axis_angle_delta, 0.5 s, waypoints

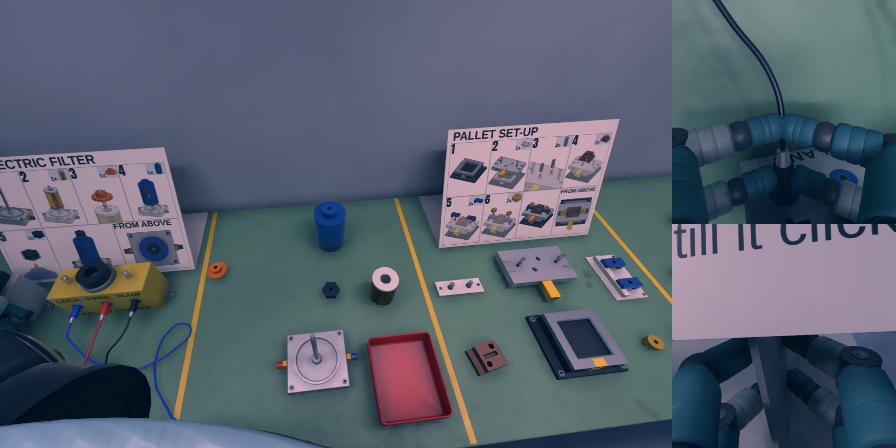R 99 -748 308, 7 -100 -2, -85 -5 -52, 0, tips 19 -9 130, 19 4 131, -19 7 131, -19 -5 131. L 122 753 39, -20 24 -95, -33 90 29, 0, tips 19 4 110, 19 -7 110, -19 -11 107, -19 11 107. Base. Camera 115 18 665, 60 17 -78, 28 -96 0

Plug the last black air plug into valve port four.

right position: 0.3 0.2 0.2; rotation: -0.82 -0.57 0.00 0.4; thumb: 0.0 2.2 -1.3; index: 0.0 -2.7 -1.8; middle: 0.0 -3.3 -2.3; ring: 0.0 2.9 -2.0
left position: 0.1 0.1 0.0; rotation: 0.28 0.72 -0.64 0.1; thumb: 0.0 -1.1 -0.9; index: 0.0 1.7 -1.4; middle: 0.0 1.1 -0.9; ring: 0.0 -1.1 -0.9
base: 0.0 0.0 -0.1
